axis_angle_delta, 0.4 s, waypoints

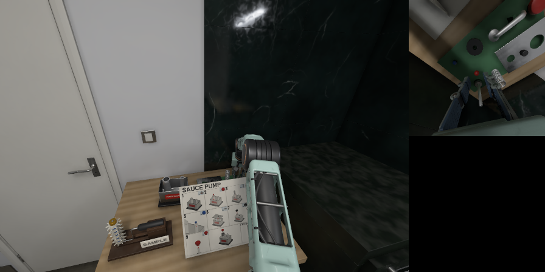R 710 -263 117, 26 -13 -96, 43 90 0, 38. Base. Camera 10 115 755, 88 -20 -43, -22 -98 0

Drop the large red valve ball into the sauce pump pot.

position: 3.5 -2.2 -5.3; rotation: -0.28 -0.61 -0.74 4.6
base: 0.0 0.0 0.0
